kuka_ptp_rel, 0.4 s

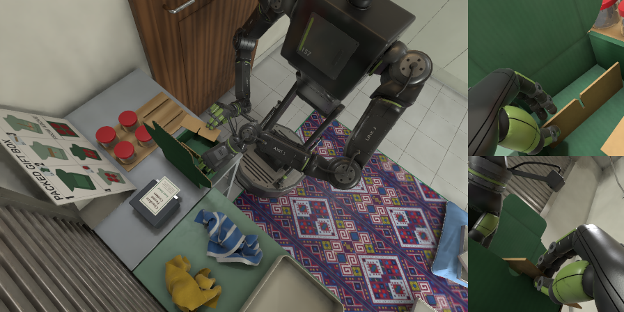R joints -5 30 -48 94 -121 -67 132, 420 -169 81, 99 0 -14, 14 1 99, 0, tips 15 40 124, 23 54 125, 7 54 126, -10 40 62, -21 39 56. L joints 59 16 -86 92 16 -62 84, 524 -76 58, 14 -21 -97, -98 13 -17, 13, tips 15 -33 125, 24 -61 126, 6 -61 126, -10 -41 66, -22 -39 60. Torso joints 456. Base. Camera 732 170 872, -34 -22 -91, -71 69 10

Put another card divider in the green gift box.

R: PTP_REL {A1 -0.50, A2 0.78, A3 0.56, A4 3.13, A5 1.01, A6 1.39, A7 -1.96}
R: SET_ring({ring_x 0.1, ring_y 0.0, ring_z -2.5})
R: SET_little({little_x -0.6, little_y -0.2, little_z -1.4})
L: GRIP(13.5)
